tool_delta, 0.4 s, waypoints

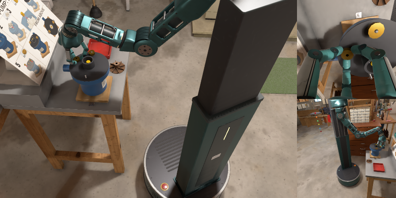R -314 868 855, 0 100 0, 74 0 -67, 22, tips 0 -18 152, 18 10 152, -18 10 152. Base. Camera 1050, 0 81 59, 100 0 0

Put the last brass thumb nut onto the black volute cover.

R500500486500500501485t500511494i486491492m515492492 B500500501
